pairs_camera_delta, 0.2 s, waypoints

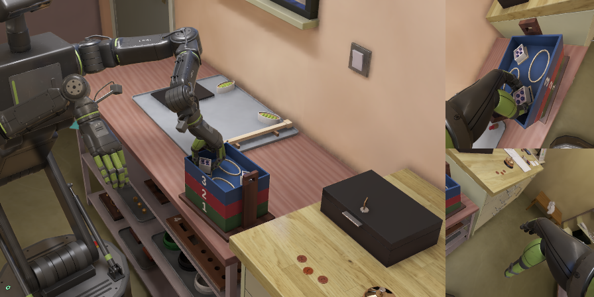R -280 56 1468, -1 84 54, 65 41 -64, 96, tips 15 -12 123, 21 106 124, 4 106 125, -13 107 122, -28 104 102. L -52 45 1726, -17 81 56, -98 -16 -8, 30, tips 15 -25 124, 24 -70 125, 6 -70 125, -10 -42 56, -22 -42 51. Base. Camera 1108, 0 -84 -54

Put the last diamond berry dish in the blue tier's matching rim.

R: position x=+0 y=+0 z=+0 rotation rx=+0.1 ry=+0.0 rz=+0.0 | L: position x=+0 y=+5 z=+3 grip=-14 thumb thumb_x=+1 thumb_y=-13 thumb_z=-3 index index_x=-1 index_y=+6 index_z=-1 middle middle_x=+0 middle_y=+7 middle_z=-2 ring ring_x=+0 ring_y=+0 ring_z=+0 little little_x=+1 little_y=+1 little_z=+0 | base forward=+0 left=+0 turn_left=+0.0
